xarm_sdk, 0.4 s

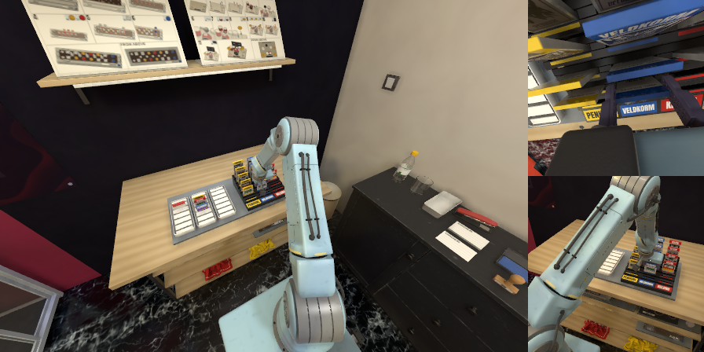R 640 -133 89, 32 -1 -95, 0 -100 1, 57. Base. Camera 15 146 739, 67 -35 -65, -46 -89 0
arm.set_servo_cartesian([640.3, -133.5, 88.6, 179.6, -18.7, 0.0])
arm.set_gripper_position(678)
base.move(0.0, 0.0, 0.0)

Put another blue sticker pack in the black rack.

arm.set_servo_cartesian([640.3, -133.5, 83.6, 179.5, -18.7, 0.0])
arm.set_gripper_position(647)
base.move(0.0, 0.2, 0.0)
